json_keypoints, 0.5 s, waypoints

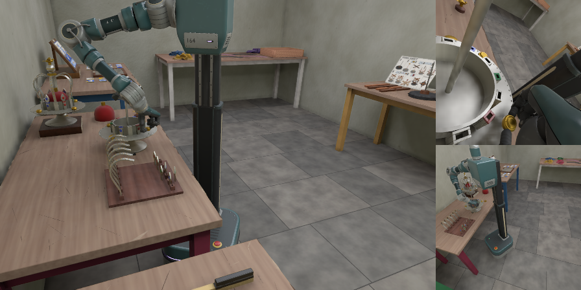R 134 -219 831, -1 -1 -100, -98 20 0, 10, tips 18 30 106, 18 64 107, 6 45 63, -10 43 56, -22 42 51. Base. Camera 1263 328 1308, -90 -18 -40, -21 98 3
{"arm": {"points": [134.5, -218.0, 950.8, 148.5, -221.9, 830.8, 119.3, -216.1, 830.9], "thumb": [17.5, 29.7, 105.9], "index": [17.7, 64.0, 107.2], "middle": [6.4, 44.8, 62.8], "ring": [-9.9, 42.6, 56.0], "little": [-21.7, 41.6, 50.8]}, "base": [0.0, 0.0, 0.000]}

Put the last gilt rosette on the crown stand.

{"arm": {"points": [135.3, -218.5, 948.3, 144.5, -221.3, 828.2, 124.9, -217.4, 828.3], "thumb": [17.5, 34.7, 103.6], "index": [18.8, 57.3, 104.2], "ring": [-10.0, 42.8, 55.9], "little": [-21.3, 41.6, 50.8]}}
